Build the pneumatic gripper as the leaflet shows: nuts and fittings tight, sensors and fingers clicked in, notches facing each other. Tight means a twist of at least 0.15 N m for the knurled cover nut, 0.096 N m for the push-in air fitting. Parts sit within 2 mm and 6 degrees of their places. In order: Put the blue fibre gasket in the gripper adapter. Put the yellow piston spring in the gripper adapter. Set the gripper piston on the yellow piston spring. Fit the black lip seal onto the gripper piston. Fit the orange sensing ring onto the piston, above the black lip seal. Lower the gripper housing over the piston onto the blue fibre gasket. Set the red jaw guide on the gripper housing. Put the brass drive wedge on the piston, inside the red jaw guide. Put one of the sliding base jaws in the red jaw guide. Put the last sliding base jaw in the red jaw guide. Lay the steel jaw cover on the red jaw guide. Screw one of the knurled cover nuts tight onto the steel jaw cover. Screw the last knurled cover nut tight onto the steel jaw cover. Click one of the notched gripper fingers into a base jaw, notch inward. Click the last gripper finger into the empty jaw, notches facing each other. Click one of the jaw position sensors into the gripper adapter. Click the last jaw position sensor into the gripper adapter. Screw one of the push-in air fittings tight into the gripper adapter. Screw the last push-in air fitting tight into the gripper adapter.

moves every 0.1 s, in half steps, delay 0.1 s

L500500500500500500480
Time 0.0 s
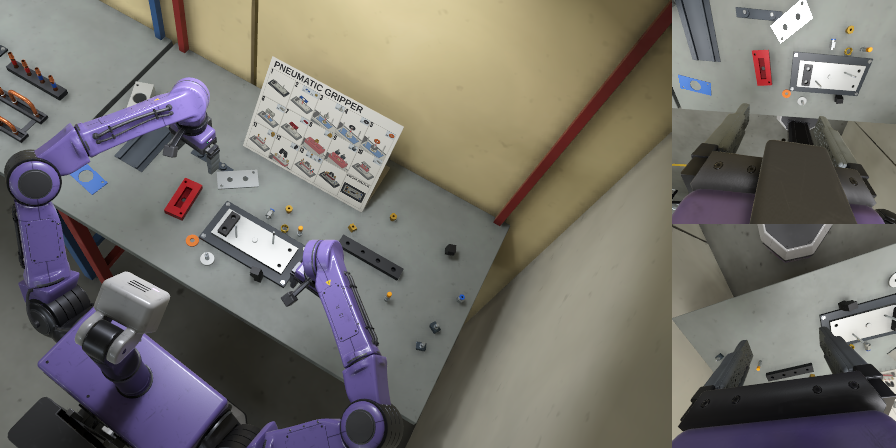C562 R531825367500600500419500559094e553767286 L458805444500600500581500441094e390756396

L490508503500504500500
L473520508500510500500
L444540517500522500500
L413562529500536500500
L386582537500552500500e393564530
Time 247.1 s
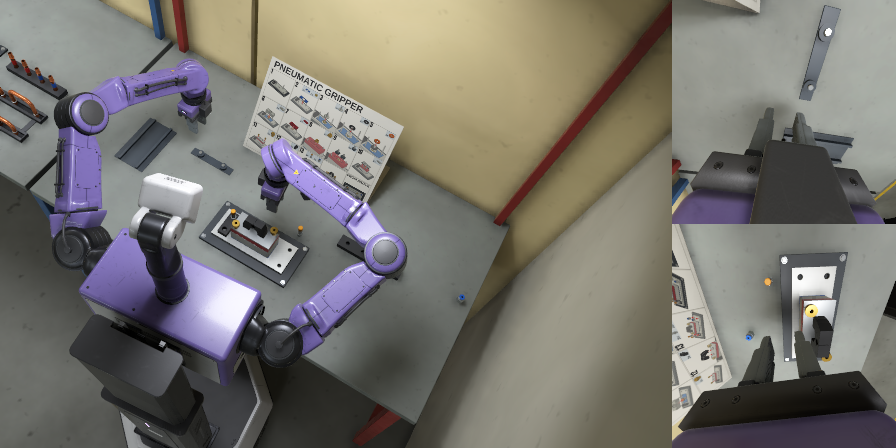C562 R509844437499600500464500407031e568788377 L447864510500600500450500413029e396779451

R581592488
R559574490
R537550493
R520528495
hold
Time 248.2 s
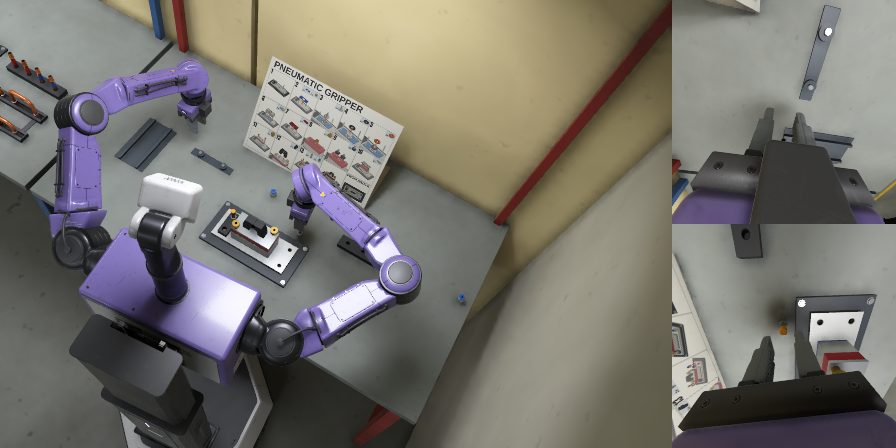C562 R526862434500600500464500407031e577796368 L447864510500600500450500413029e396779451

R502562500
R500554500
R500542500
R500524500
hold
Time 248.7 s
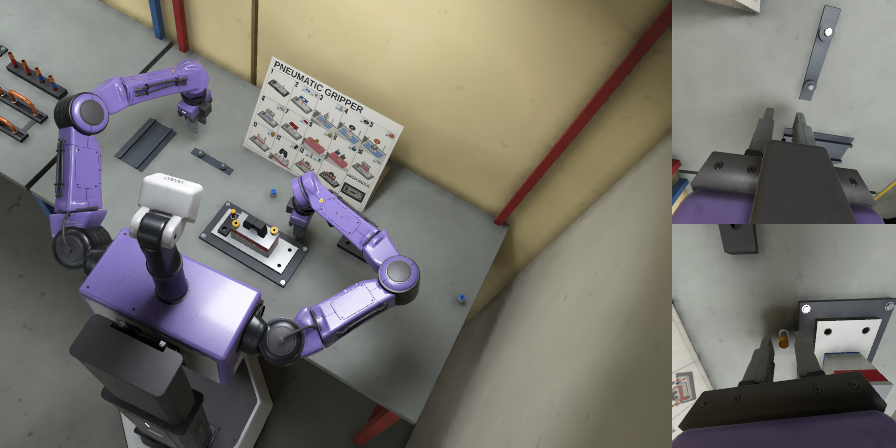C562 R526873434500600500464499407031e577801370 L447864510500600500450500413029e396779451

hold
R500502500500500500469
hold
hold
hold
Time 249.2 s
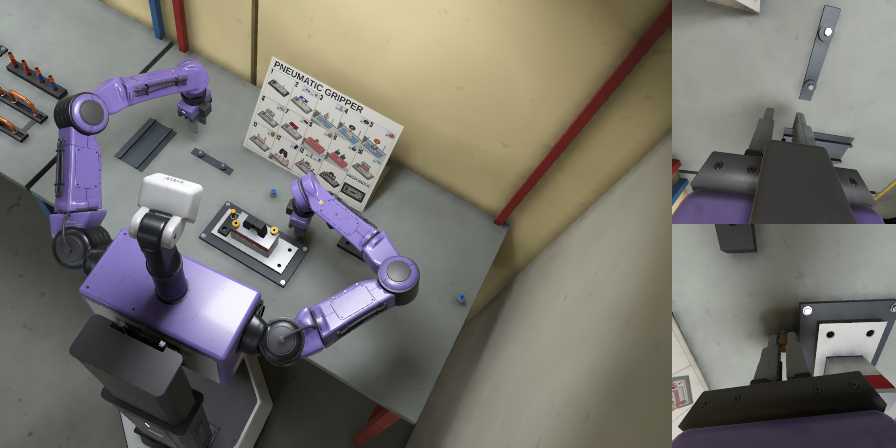C562 R526874434500600500464500407012e577802370 L447864510500600500450500413029e396779451

R500498500
R500486500
R500472500
R500450500
R500436500
R500434500
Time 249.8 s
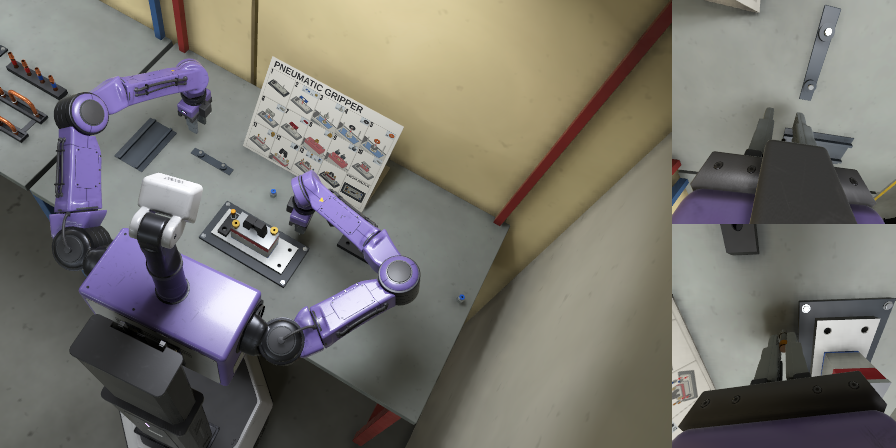C562 R526870434500600500464500407012e577800370 L447864510500600500450500413029e396779451

R500440500
R500460500
hold
hold
hold
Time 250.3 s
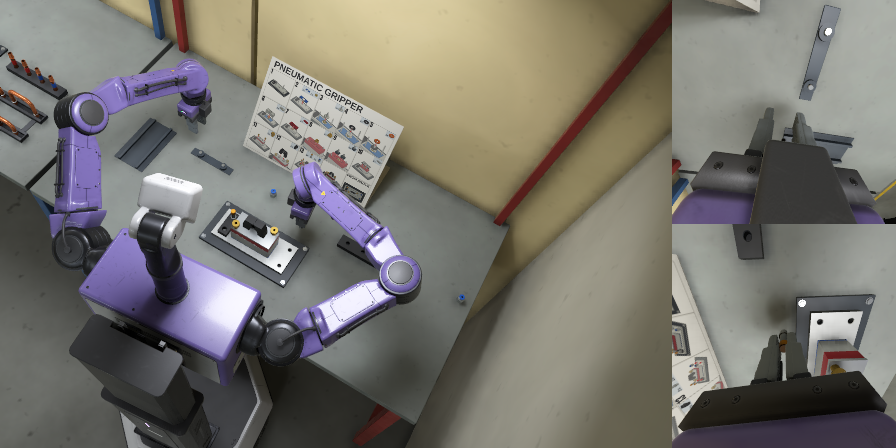C562 R526861434500600500464500407012e577796368 L447864510500600500450500413029e396779451

hold
R488482500
R475460497
R453426496
R433400494
R419384494
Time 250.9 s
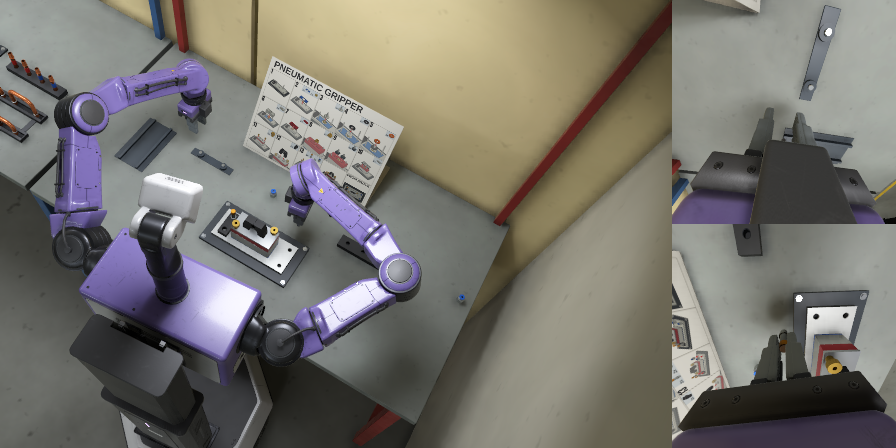C562 R523856434500600500464500407012e576793369 L447864510500600500450500413029e396779451

R408382494
R400398493500500500500
R390422492
R374450492
R360472492
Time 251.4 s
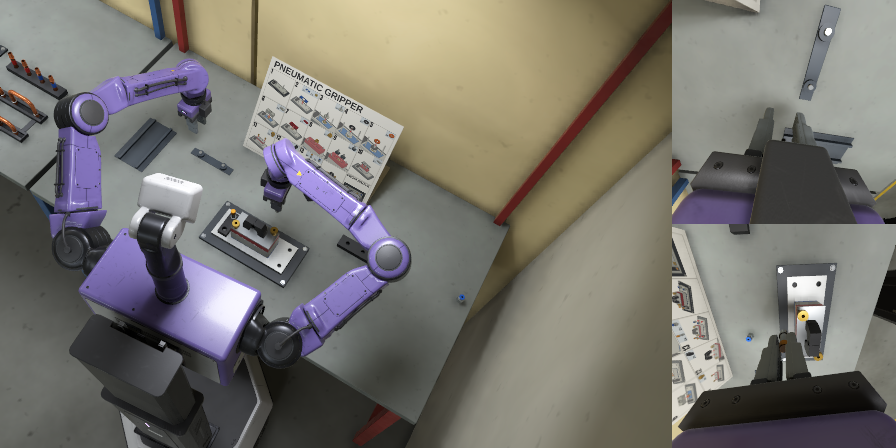C562 R506836433500600500464500407012e567783376 L447864510500600500450500413029e396779451

R358486490
R364496491
R384510493
R406524494
R437544496
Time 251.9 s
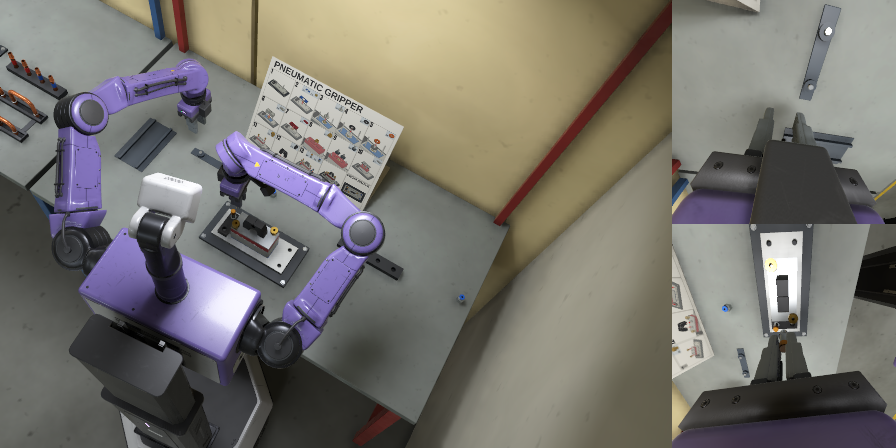C562 R481833432501600500464500407012e552780388 L447864510500600500450500413029e396779451

R466560498
R486570498
R496574499
R500574498
R500572500
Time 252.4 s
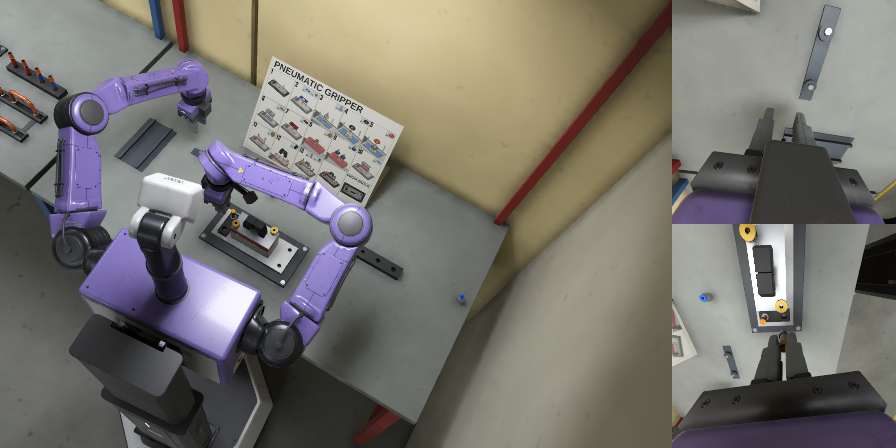C562 R473843431500600500464500407012e548785394 L447864510500600500450500413029e396779451

R500572500
R500572500
R500564500
R500554500
R500536500
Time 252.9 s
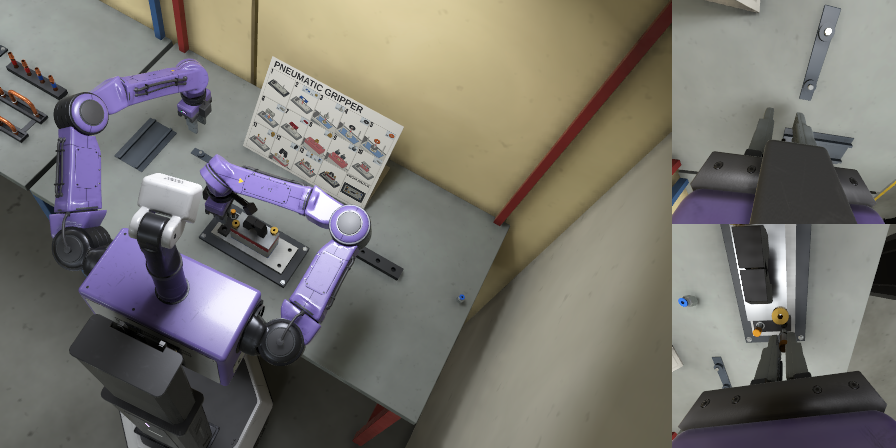C562 R473857431500600500464500407012e548792396 L447864510500600500450500413029e396779451

hold
hold
hold
hold
hold
R500502498
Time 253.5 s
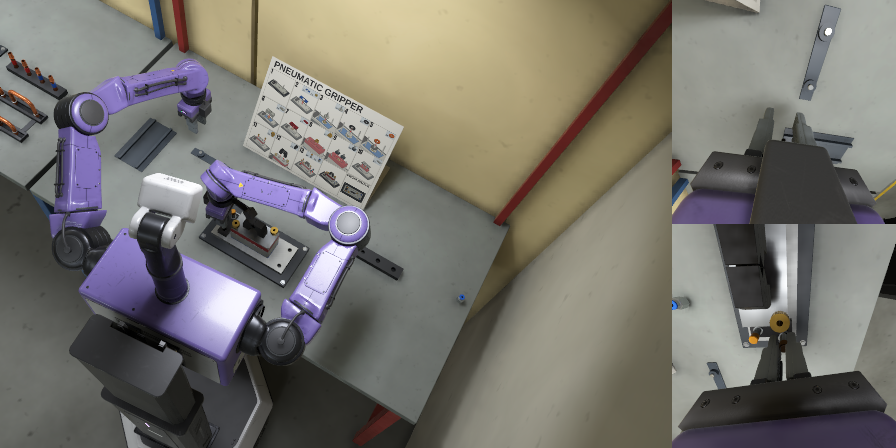C562 R473861431500600500464500407012e549794397 L447864510500600500450500413029e396779451

R502506498
R502510498
R502512500
R500514500
R500514500
R500514500
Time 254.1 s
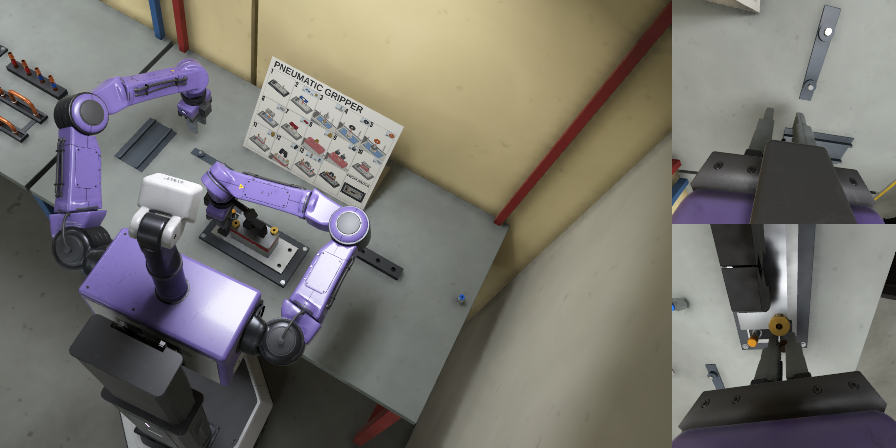C562 R473863431500600500464500407012e549795397 L447864510500600500450500413029e396779451

R500514500
R500514500
R500516500
R500514500
R500514500502500500500
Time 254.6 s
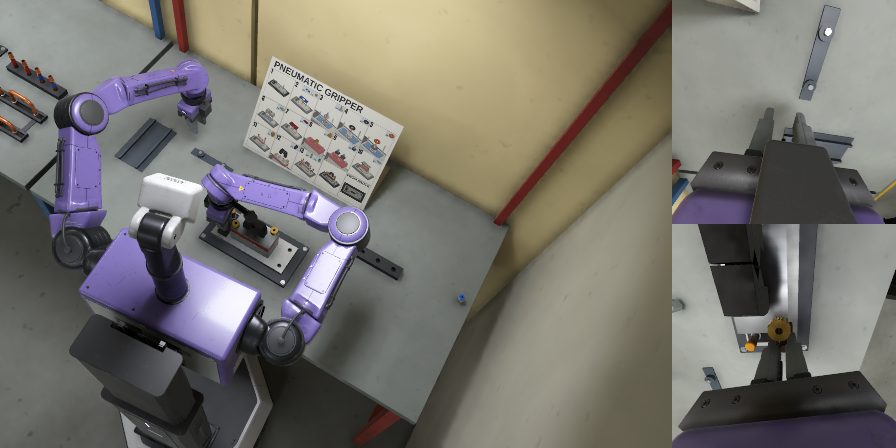C562 R473866431500600500464500407012e549796397 L447864510500600500450500413029e396779451

R500514500
R500516500
R500520500
R500500502
hold
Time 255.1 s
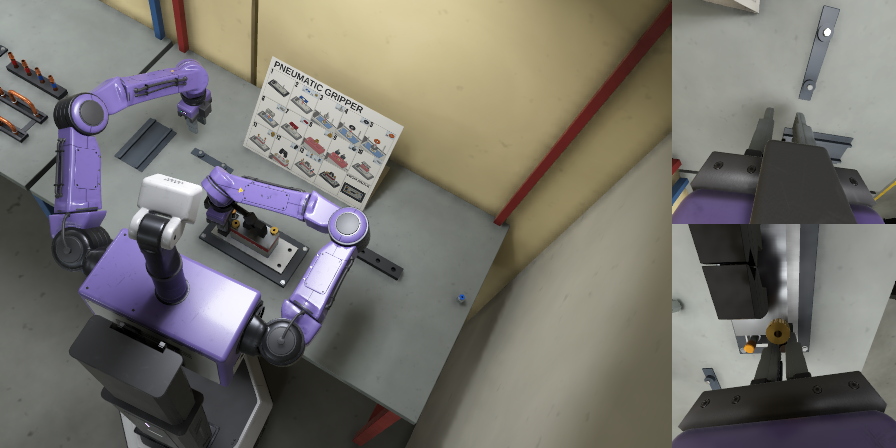C562 R473867431500600501464501407012e549797398 L447864510500600500450500413029e396779451

hold
hold
hold
hold
R500498500
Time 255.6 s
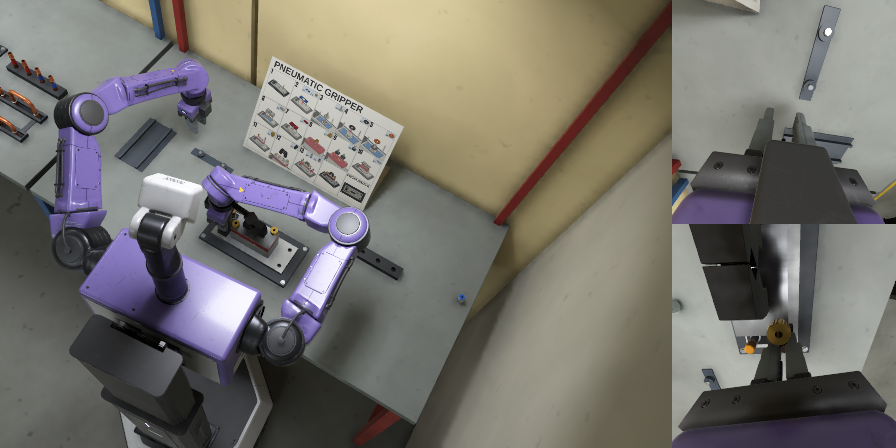C562 R473867431500600500464500407012e549797397 L447864510500600500450500413029e396779451

hold
R500496500
hold
hold
R498496500500500500510
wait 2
R500500498
L507500493500496500507
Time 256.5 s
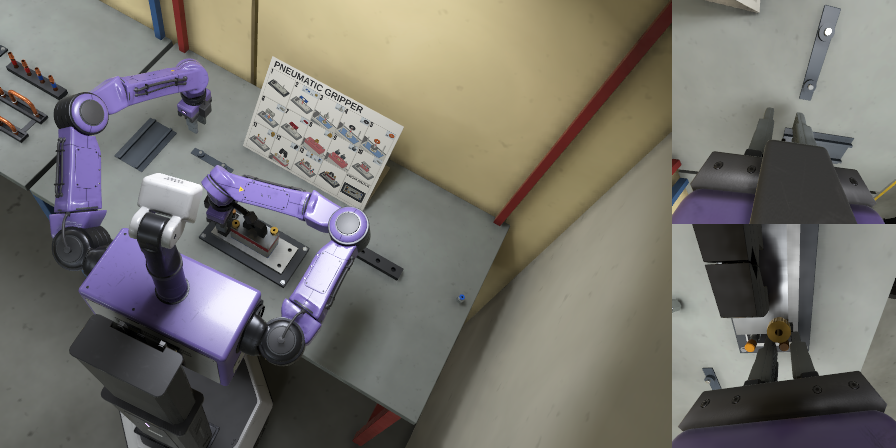C562 R473866431500600501464500407022e549797397 L447864510500600500450500413029e396779451

L522500483500490500500
R502488500 L546500464500478500500
R502466500 L572502444500462500500
R502430500 L595502425500446500500
R500394500 L614502411500428500500
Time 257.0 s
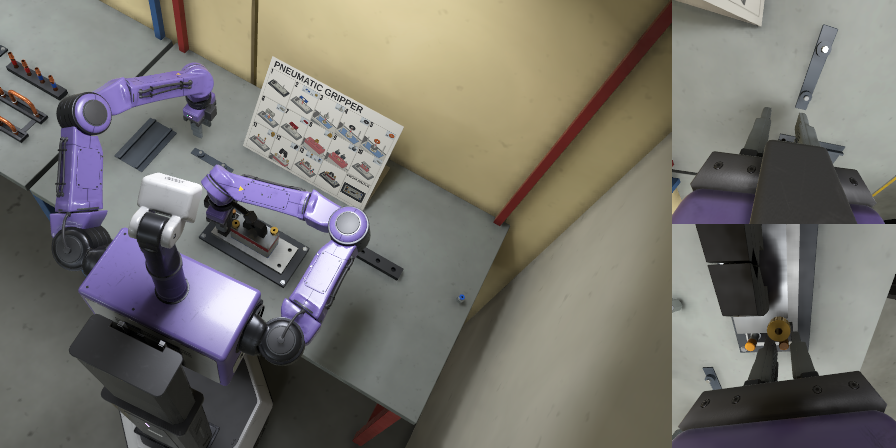C562 R473865431500600500464500407022e549796397 L453865506500600500458500409036e399777450

R506374497500498500514 L623502404500416500500
R513372494500496500500 L628502399500408500500
R537392489500492500500 L628504399500404500500e607472454
R566426483500490500500 L630504399500402500500
R602460475498486500500 L626504399498406500500
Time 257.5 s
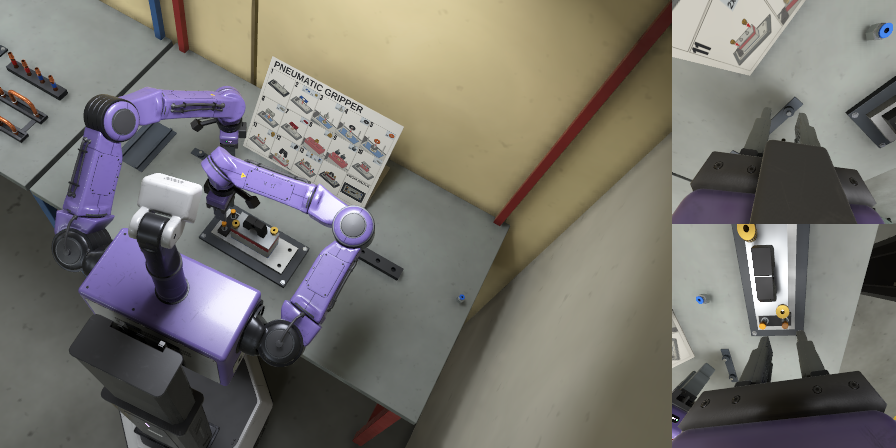C562 R475844431500600501465501406036e550786393 L475865489500600500510500400036e417770443

R635486467498482498500 L621504404498416500500
R656502462498478498500 L610504413500428498500
R670510456500474498500 L595504425500442498500
R674518456500472498500 L577504440500458498500
R675522453500472498500 L557502454500472500500
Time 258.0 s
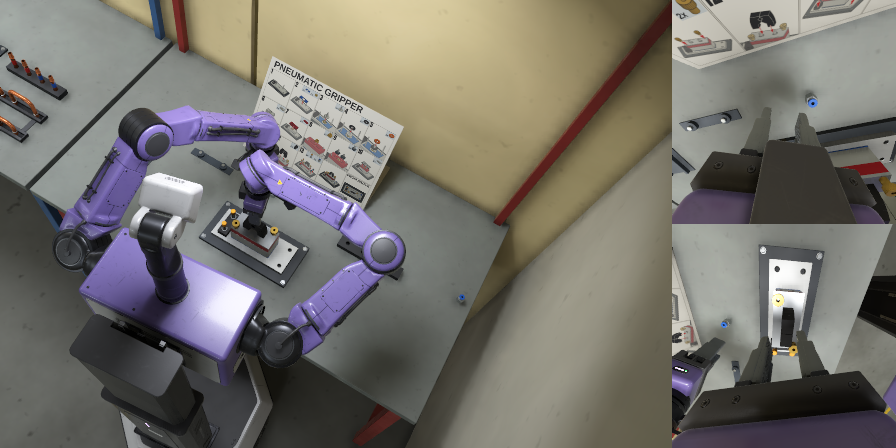C562 R499840425500600501477501403036e567784376 L498866471500600500560500420036e436768433

R676526455498470498500 L538502467
R676528455498468498500
R676530455498468498500
R674532456498468498500
R674534454498466498500
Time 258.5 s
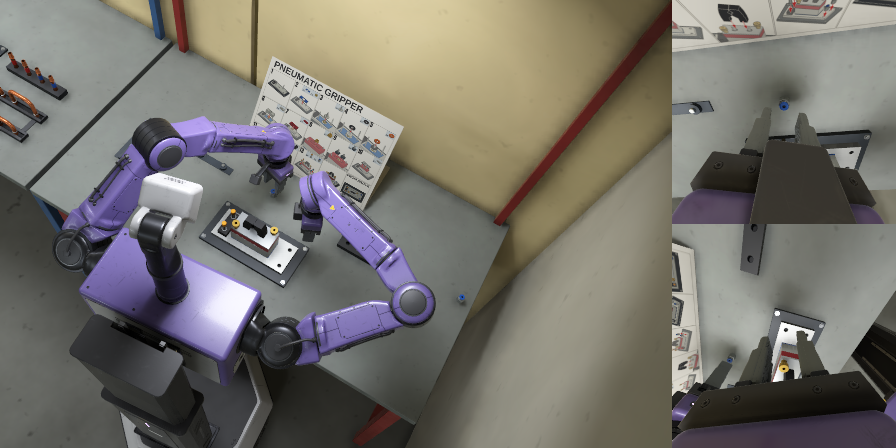C562 R532844417500600501496501400036e582790349 L505866465500600500569500428036e442770428

R676536455500466498500
R678536455500466498500
R678538455500466498500 L500500500
R676538455498466498500
R676538455498466498500
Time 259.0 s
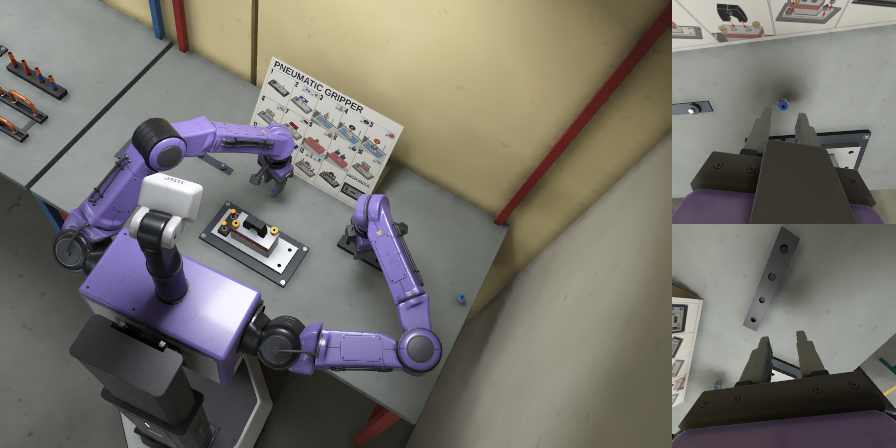C562 R565850409499600501518501402036e585800327 L505866465500600500569500428036e442769428

R678538455498468498500
R677536453500470498500
R679536453499470496500
R677536453499472496500
R678536455499472496500
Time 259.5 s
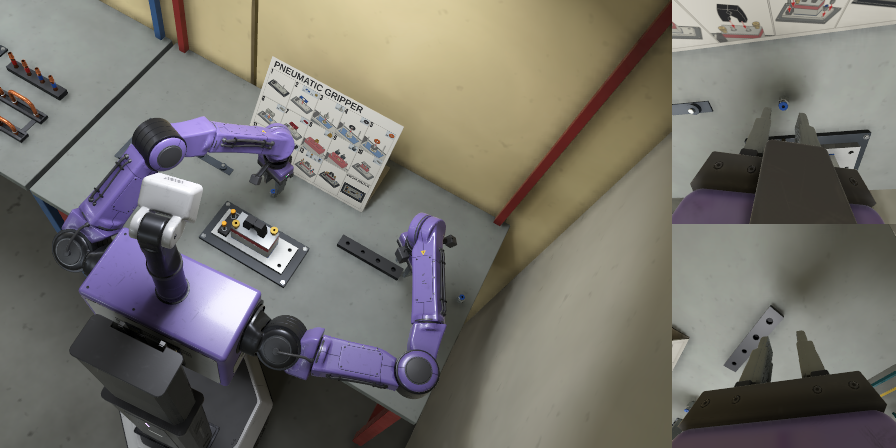C562 R598857401499600500538501408036e584806318 L505866465500600500569500428036e442770428

R676536455498474498500
R666534459499478496500
R650530461499482496500
R623524468499486496500
R594516476499490496500
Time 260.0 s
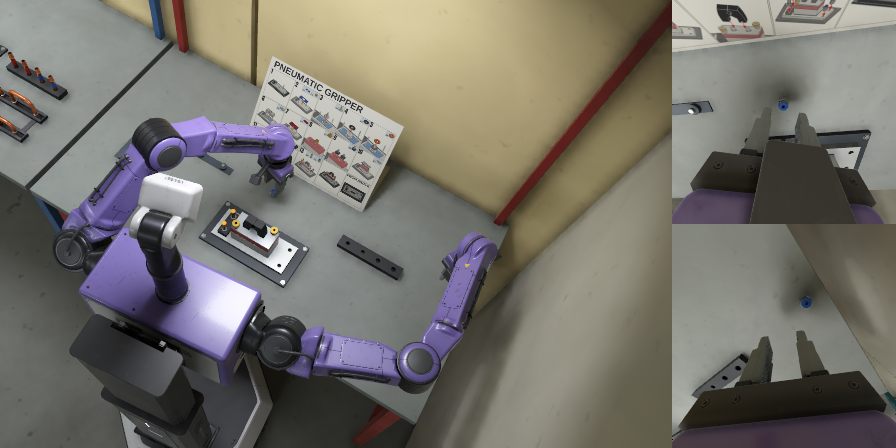C562 R630864393499600500553501415036e585805323 L506866465500600500569500428036e442770428

R562510484
R537506491
hold
R508500499
hold
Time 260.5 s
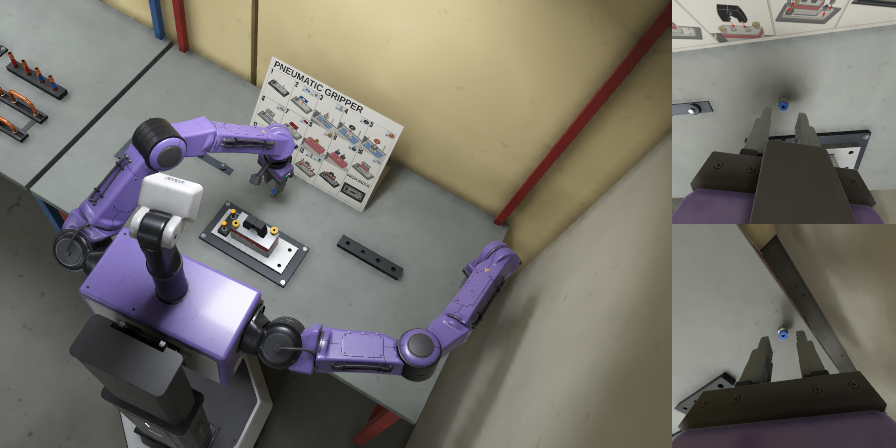C562 R643866390500600500556500417036e586804329 L505866465500600500569500428036e442770428

hold
hold
R492518499500504500500 L500520502500496498500
R484540498500508500500 L500540502
R483560496500510502500 L500560502e509532521
R486570498 L500568502500496500500e506540528
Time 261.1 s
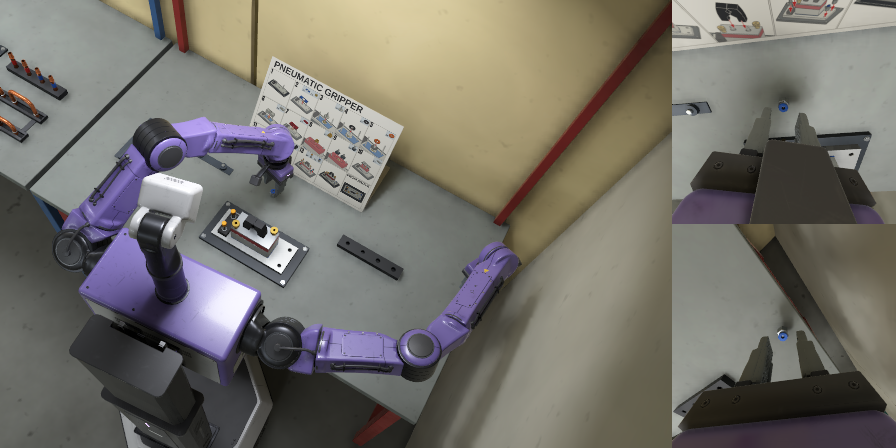C562 R642868390500600500555500417036e586804328 L505868465500600500570500429036e443770429

R494562499 L500560502
R496548499500502500500 L500546502500498500500
R498528500
hold
hold
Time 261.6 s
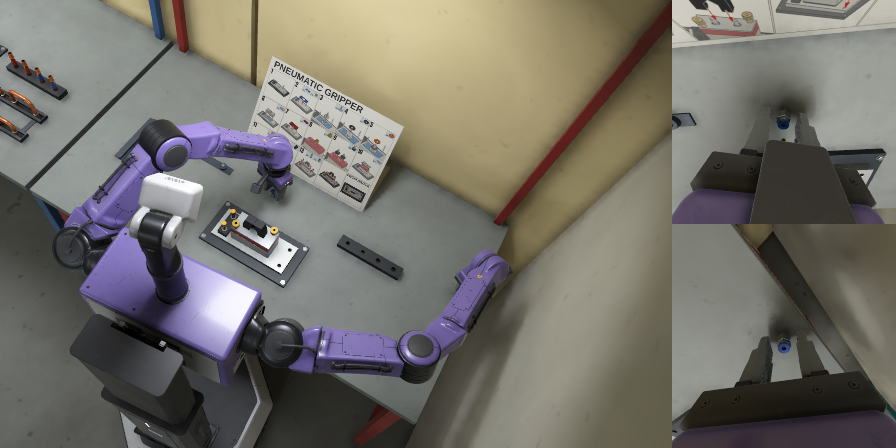C562 R641879390500600500552500415036e586807328 L506879465500600500571500430036e444777433

hold
hold
R500500500500500500464 L500502500500500500464
hold
hold
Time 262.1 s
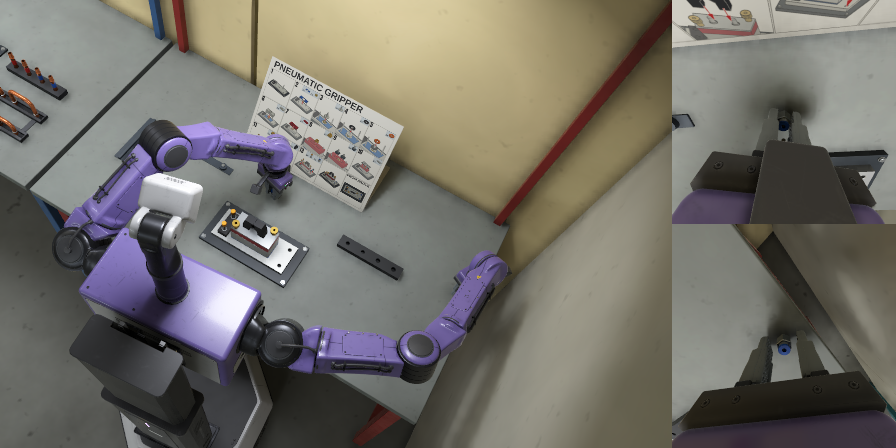C562 R641879390500600500552500415021e586807328 L506879465500600500571500430017e444777433

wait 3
R500492500 L500494500
R500478500 L498480500
R500460500 L498460500
R498442500 L498440500
R498432500 L498432498
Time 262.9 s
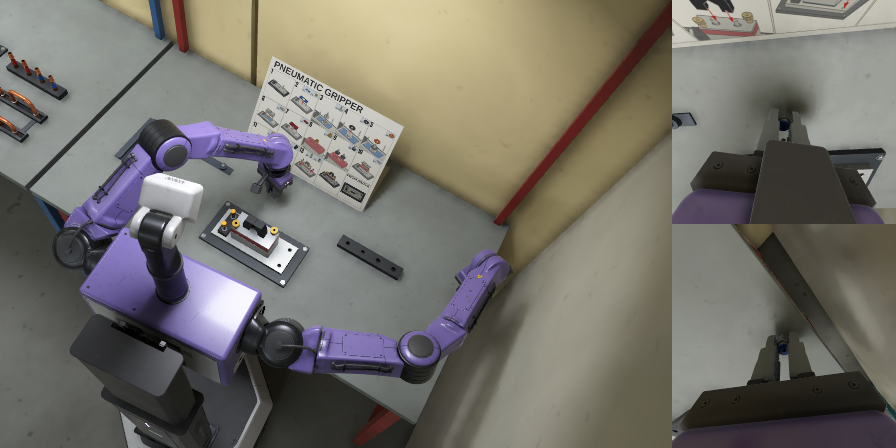C562 R641877390500600500552500415017e586806328 L506877466500600500571500430017e444776432

R498436498 L500436500
R500450498 L500450500
R500470500
hold
hold
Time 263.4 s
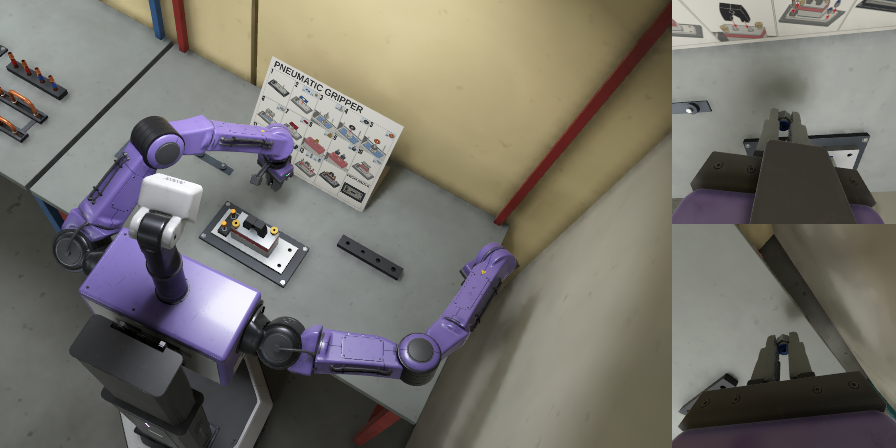C562 R641867389500600500552500415017e585804327 L506866465500600500571500430017e441770430

hold
hold
R482496504500490500500 L490496517
R461492509500476500500 L479492539
R426486518500450500500 L463486571
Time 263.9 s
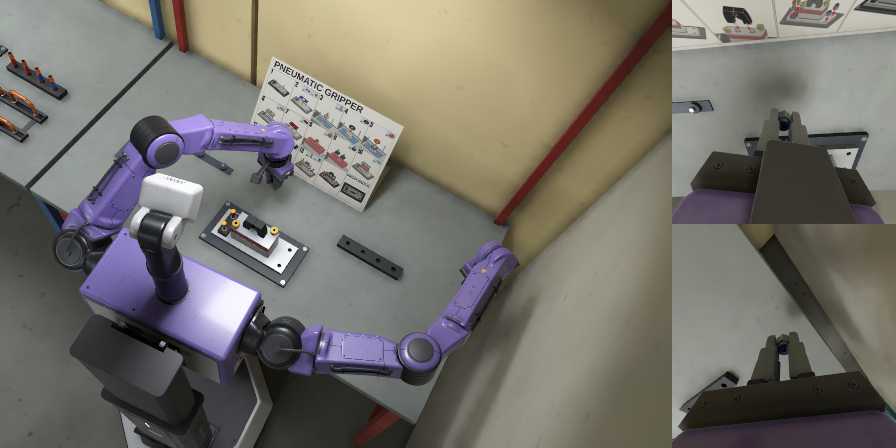C562 R640866390500600500554500416017e585804327 L505866466500600500571500430017e441770430

R394480526500426500500 L450482595
R373476530500402500500 L443480604
R361474534500384500500 L446482600
R359474534500374502500 L456484582
R363474532498370502500 L467490561
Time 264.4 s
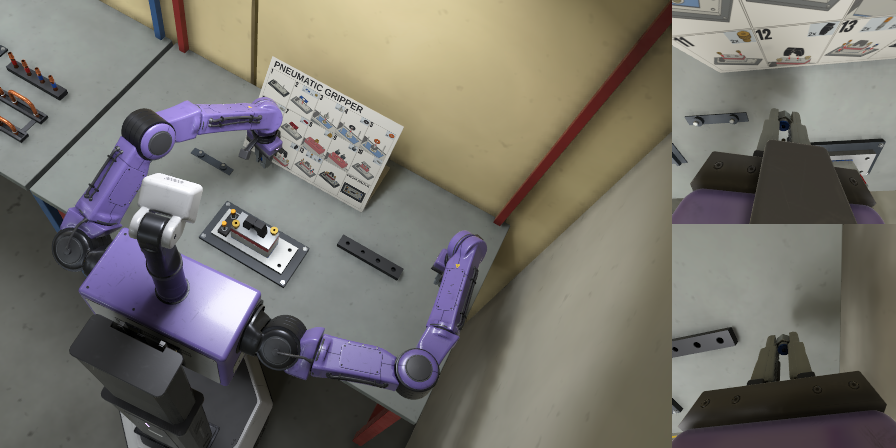C562 R619862395501600500590499456017e584806319 L496862483500600499571499430017e435773437

R369476531498370502500 L481494537
R373478530498368502500
R377478530500368502500 L497498506
R381478527500368502500
R382478527500368502500e504488518
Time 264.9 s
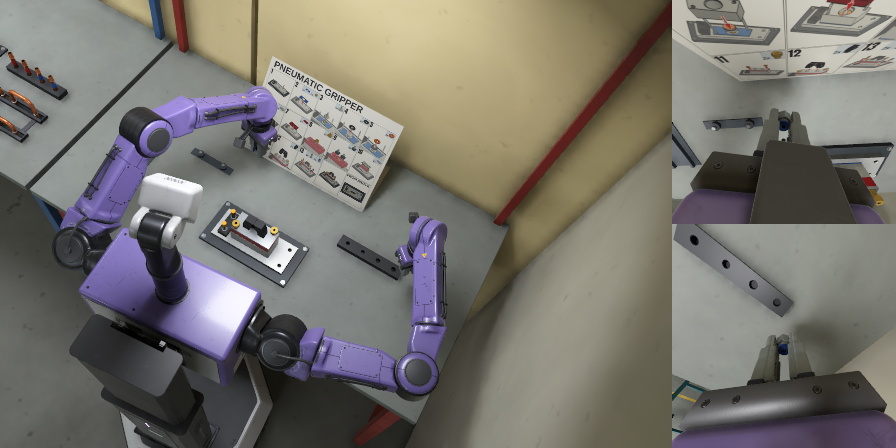C562 R595858401501600500592499539017e584806318 L493861490500600500571500430017e433775440

R384478527500368502500
R384480527500368502500
R385480529500368500500
R385480529500368500500
R385480529500368500500
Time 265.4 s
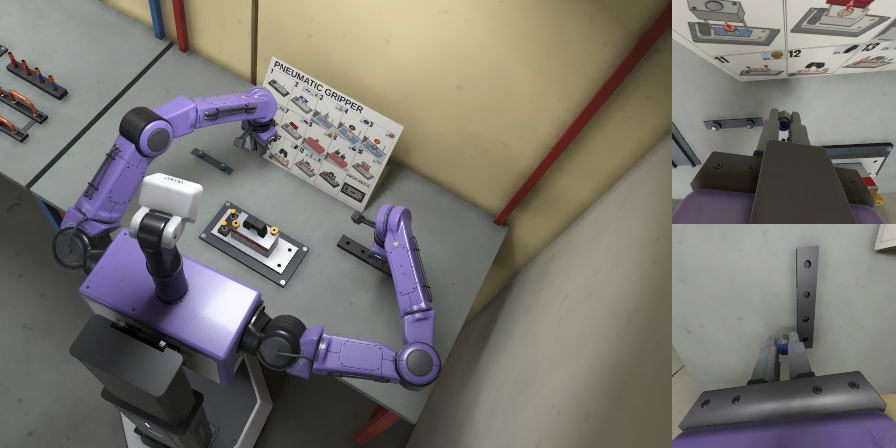C562 R573854406501600500530500595017e585803322 L493861490500600500571500430017e433775440

R382478527498368502500
R381478529500368502500
R377478530500368502500
R371478531500368502500
R367476531500370500500
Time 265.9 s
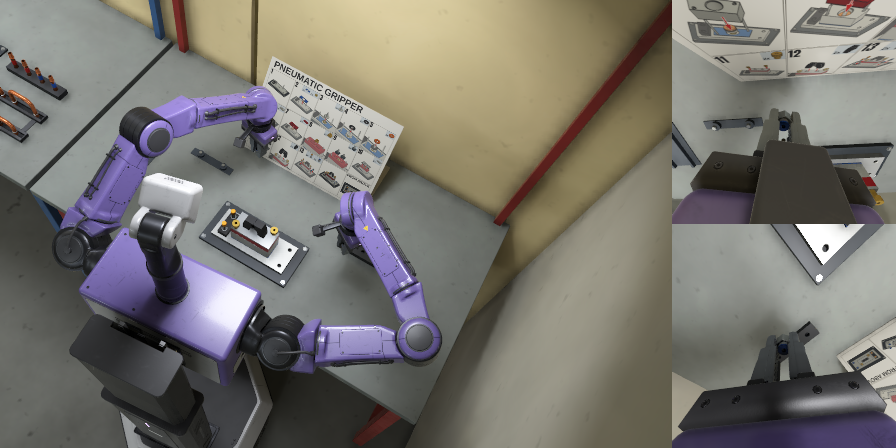C562 R551850412500600500447500585017e584794333 L493861490500600500571500430017e433775440

R365476531500374500500e474450596
R371478531500388502500
R381484529498402502500
R400502525500418502500
R420524520500432502500
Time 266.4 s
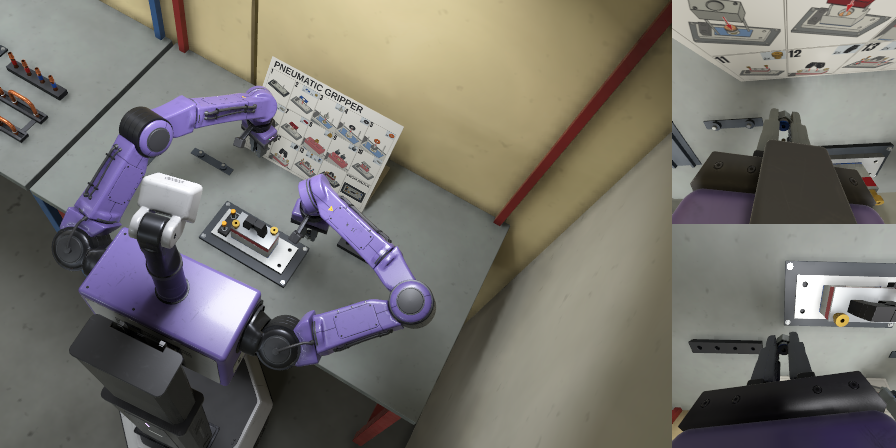C562 R527846417501600500403501525017e579784350 L493861490500600500571500430017e433775440

R447548513500454502500
R471562508
R488572504
R496574501
R498576500
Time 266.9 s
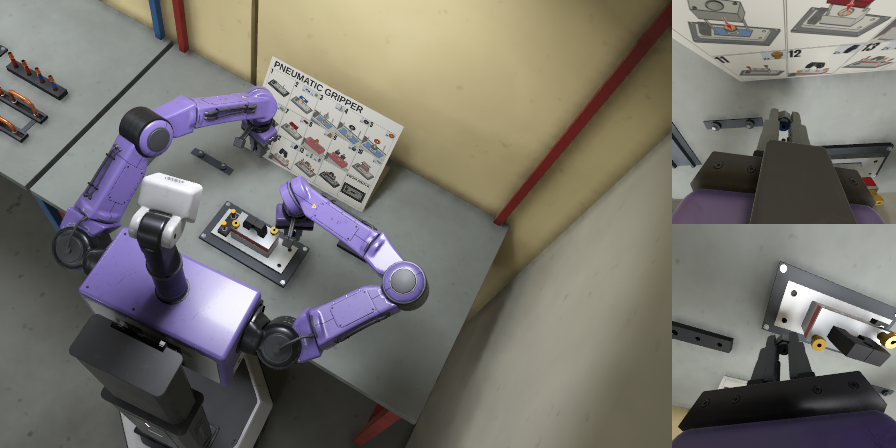C562 R519855420500600500400500500017e576784360 L493861490500600500571500430017e433775440

R498574500
R498566498
R500556498
R500536498
hold
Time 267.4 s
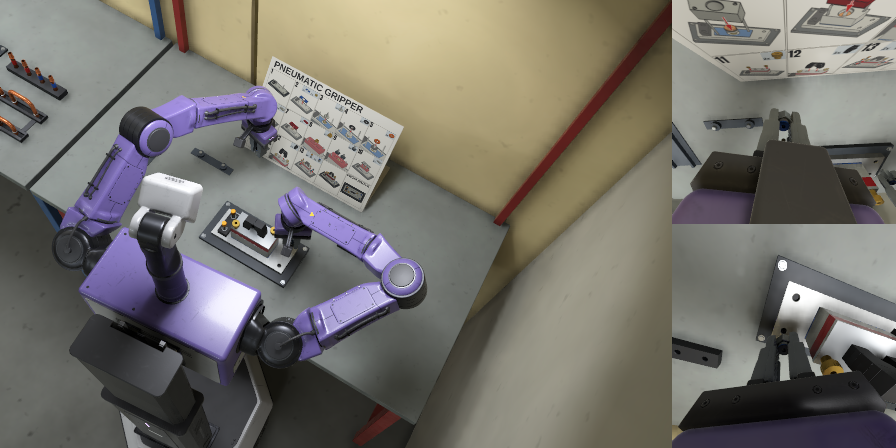C562 R519868419500600500400500500017e577789363 L493861490500600500571500430017e433775440

hold
hold
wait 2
R500504500
R500508500
R500512500
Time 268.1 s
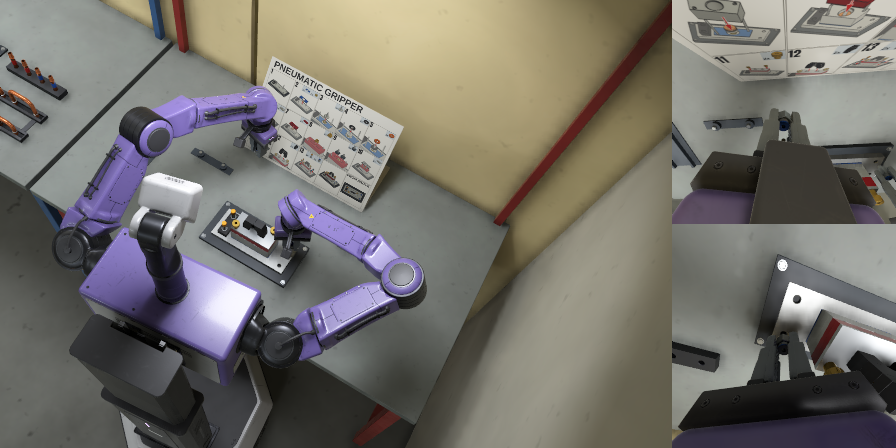C562 R519870419500600500400500500017e577790364 L493861490500600500571500430017e433775440

R500512500
R500512500
R500512500
R500514500
R500514500
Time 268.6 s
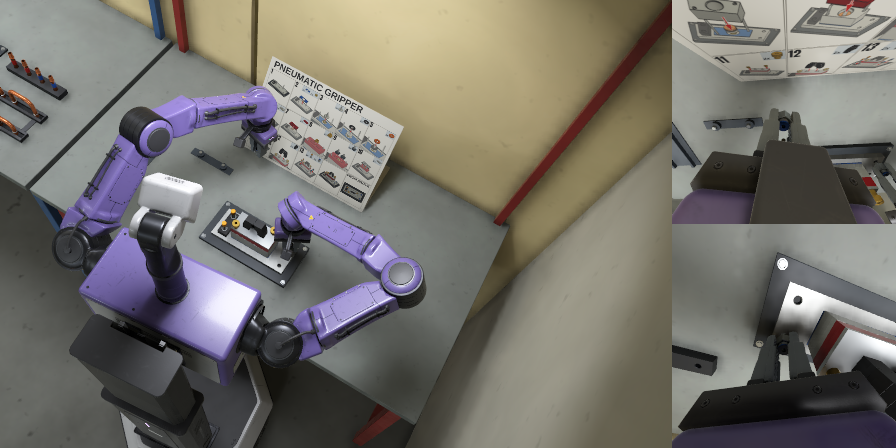C562 R519872419500600500400500500017e577791365 L493861490500600500571500430017e433775440

hold
hold
hold
R500502500502548500500
R500502500502596500500e506518497
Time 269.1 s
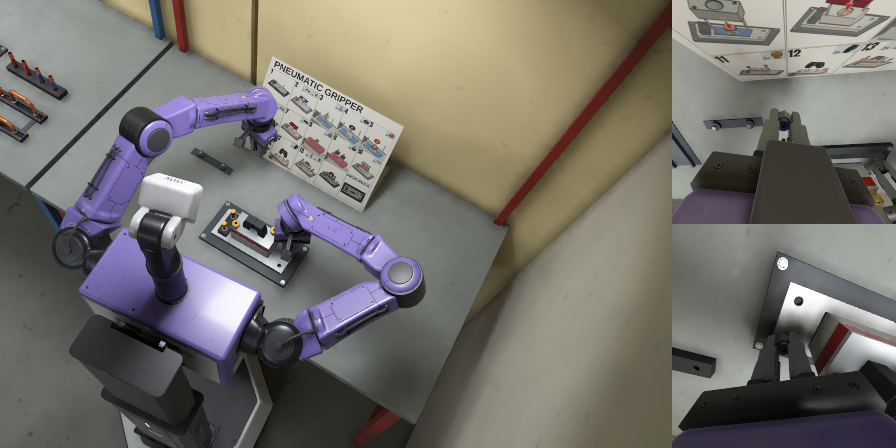C562 R519874419500600500400500500017e577792365 L493861489500600500571500430017e433775440

R500502500502636500500
R500502500500654502500
R500502500500662502500
R500502500500664500500
R500502500500666500500e508524497
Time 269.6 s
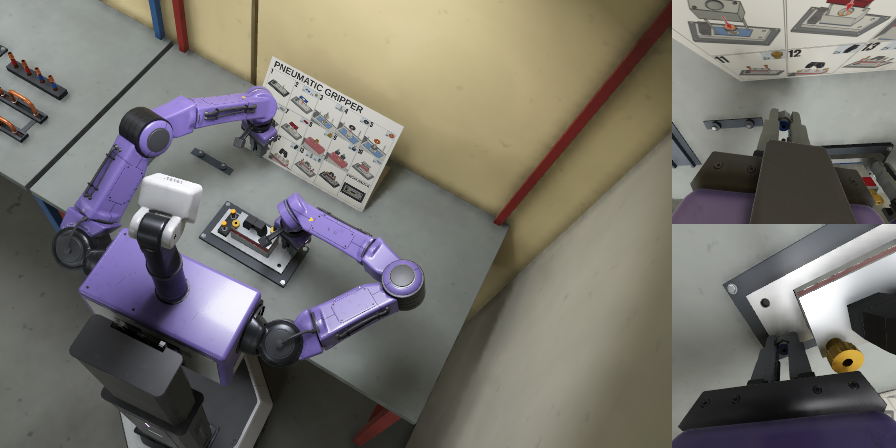C562 R519874419500600500436500577017e578795365 L493861489500600500571500430017e433775440

R500502500500666500500
R500502500502666500500
R500502500502666500500
R500502500500666500500e509530495
R500502500500666500500
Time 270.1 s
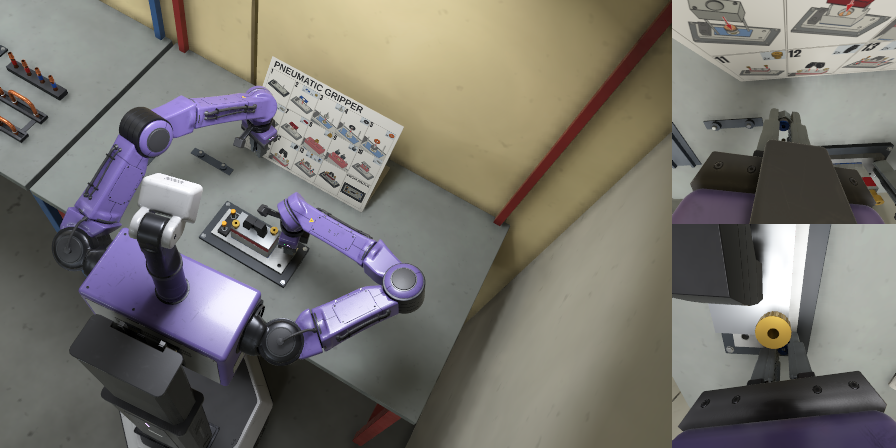C562 R519874419500600500537500593017e579799365 L493861490500600500571500430017e433775440

R500502500500666500500
R500502500500666500500
R500502500500664500500
R500502500500664500500e507532493
R500502500500664500500
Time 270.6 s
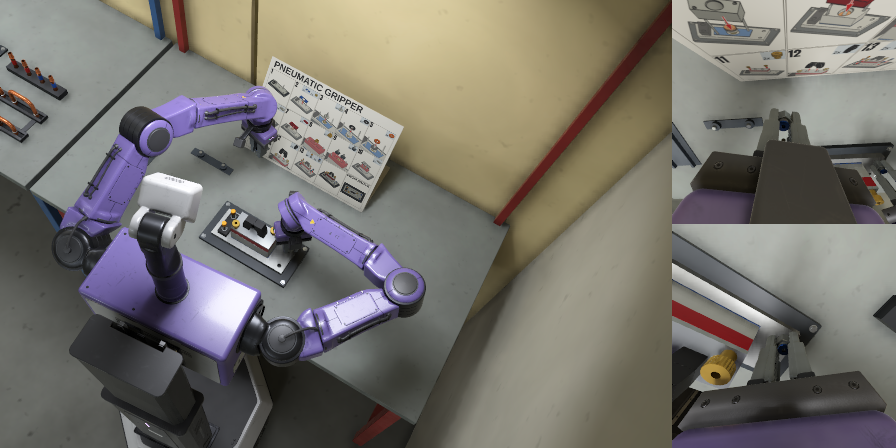C562 R519874419500600500599500511017e580804364 L493861490500600500571500430017e433775440

R500502500500666500500
R500502500500666500500
R500502500500666500500
R498502500500664500500
R498502500500664500500e500536498
